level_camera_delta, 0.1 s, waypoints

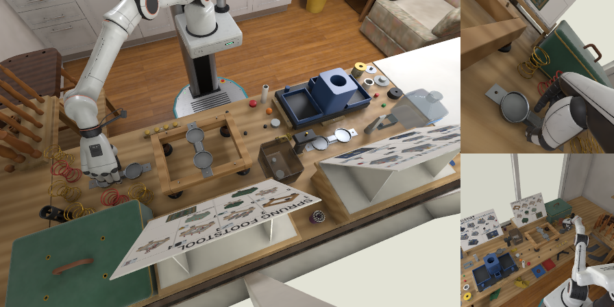R -467 776 318, -14 99 -4, 32 1 -95, 21, tips 21 37 177, 22 96 178, 9 62 105, -14 57 94, -30 55 85. Base. Camera 798, -2 89 46, 100 2 0

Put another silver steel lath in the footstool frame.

R500501500500501500488t500508500i500491500m499500500r500500500l500500499
